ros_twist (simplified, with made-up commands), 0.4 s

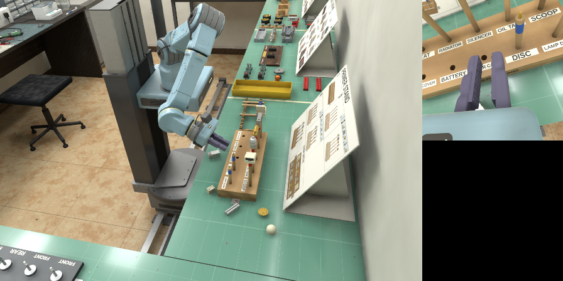R 389 -503 88, 90 -15 -40, -16 -99 0, 14. Base. Camera 584 -1288 743, -23 76 -61, 97 23 -7

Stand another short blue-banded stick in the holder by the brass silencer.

twist: {linear: {x: 0.012, y: 0.211, z: 0.046}, angular: {x: 0.11, y: 0.95, z: 0.14}}
gripper: {position: 0.014}
cmd_vel: {linear: {x: 0.000, y: 0.000}, angular: {z: 0.000}}
